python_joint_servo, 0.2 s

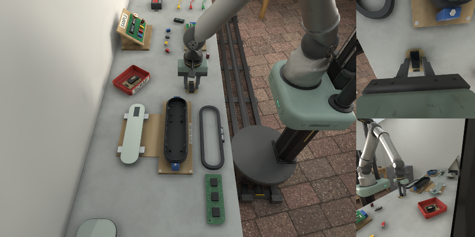R joints -23 30 -21 117 17 36 81, 488 46 16, 0 0 -100, 100 1 0, 34. Torso joints 506. Camera 533 724 709, 1 -59 -81, -100 -2 0
arm.servo_j([-0.403, 0.523, -0.360, 2.036, 0.294, 0.635, 1.408])
arm.gripper.move(0.034)
torso.move(0.506)

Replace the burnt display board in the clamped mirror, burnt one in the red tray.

arm.gripper.move(0.016)
